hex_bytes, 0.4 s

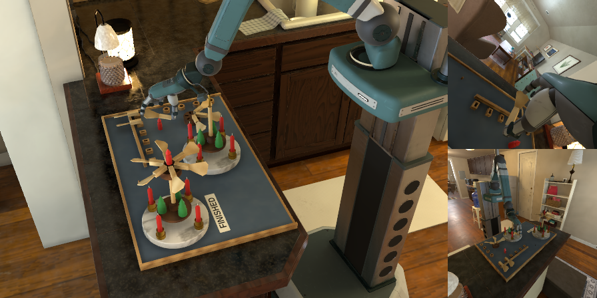R -214 936 1277, -25 96 8, -97 -25 -9, 55, tips 15 -1 125, 15 94 126, 6 45 63. Base. Camera 2008, -1 65 76, 100 1 0

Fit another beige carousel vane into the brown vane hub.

5D27BC81780795AB39968800800800800800800800800800800800800
